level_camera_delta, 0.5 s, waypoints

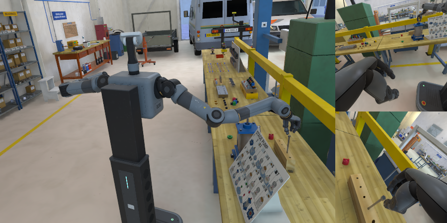R 668 705 1291, 9 100 4, 89 -10 45, 23, tips 17 27 124, 25 66 125, 6 67 125, -13 41 66. L -442 650 1827, 11 91 -41, -96 0 -26, 15, tips 17 -24 124, 25 -69 125, 6 -44 75, -13 -40 67. Base. Camera 933, -3 38 92, 100 7 0

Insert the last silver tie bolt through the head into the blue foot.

R499529507500500500490t500507500i500495500m500494500r500500500 L500500500500500500501t500500500i500500500m500500500r500500500 B500500500
